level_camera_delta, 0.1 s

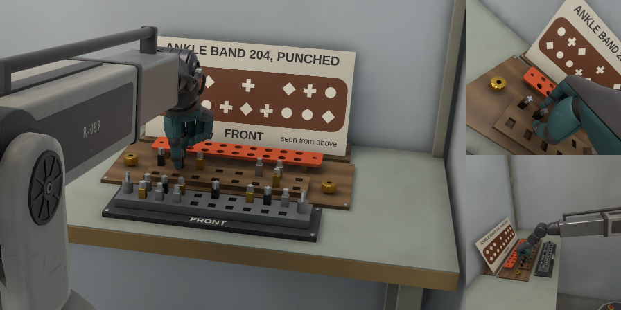R -78 573 1278, 0 100 0, 19 0 98, 8, tips 15 28 122, 15 67 123, 6 36 87, -8 31 78, -18 32 70. Base. Camera 604, 1 41 91, 100 -3 0

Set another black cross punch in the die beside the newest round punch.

R500500500500500500499t500502500i500500500m500499500r500500499l500500501
